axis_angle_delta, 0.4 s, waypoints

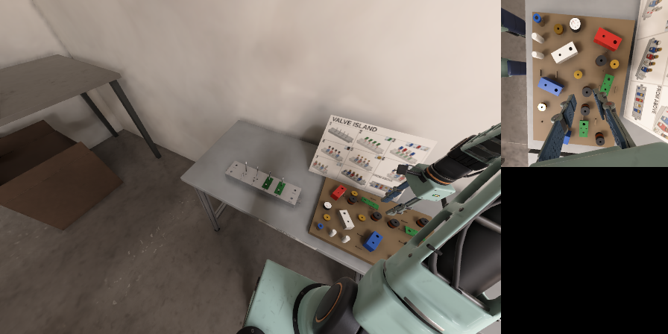R 468 -196 124, -2 9 -100, 96 26 0, 41. Base. Head 24 50. Camera -10 166 694, 59 26 -77, 40 -92 0

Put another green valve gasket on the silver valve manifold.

position: -0.4 -13.9 -2.7; rotation: 0.05 0.02 -1.00 17.2
base: 0.0 0.0 0.0
